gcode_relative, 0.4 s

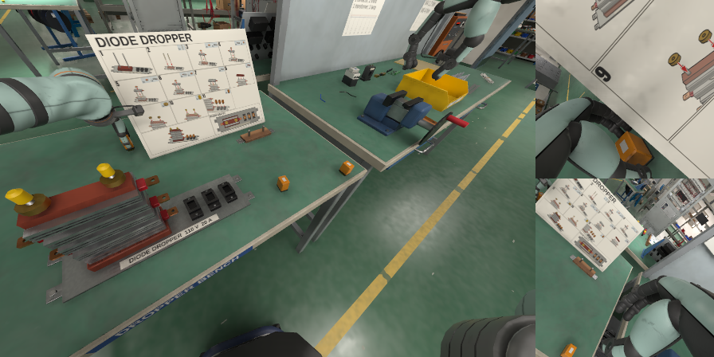R 467 -370 321, 0 0 -100, 98 21 0, 32, tips 12 17 104, 20 62 105, 5 62 105. L 760 219 33, 0 0 -100, -94 -33 0, 44, tips 12 -11 105, 20 -68 105, 5 -68 106. Base. Camera 235 -28 397, 60 -25 -76, -29 -95 9

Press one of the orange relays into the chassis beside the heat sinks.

T1 G91 G1 X0.0 Y0.0 Z0.0 A0.0 B0.0 C0.0 S32.5
T2 G91 G1 X-0.5 Y0.2 Z-2.3 A0.0 B0.0 C0.0 S42.5
T2 M100 (thumb) -0.1 -3.6 0.0
T2 M100 (index) 0.0 2.6 0.0
T2 M100 (middle) 0.0 3.0 0.0
